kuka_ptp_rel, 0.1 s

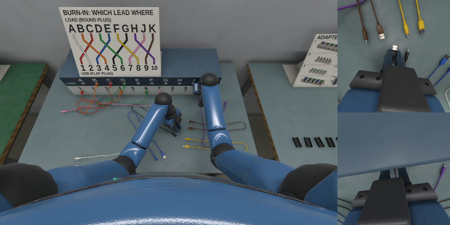R joints -5 17 87 -2 -82 5, 620 -173 58, 38 0 -92, 0 -100 0, 26. L joints -27 11 88 22 -100 -92, 416 -47 16, -20 -32 -93, -85 53 0, 13. Torso joints 696. Base. Head 0 62. Camera 94 0 803, 47 0 -88, 0 -100 0

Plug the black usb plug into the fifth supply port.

R: PTP_REL {A1 -0.11, A2 -1.21, A3 3.21, A4 -0.04, A5 -1.96, A6 0.04}
L: PTP_REL {A1 0.43, A2 0.06, A3 1.94, A4 0.12, A5 -1.97, A6 0.35}
L: GRIP(0.5)
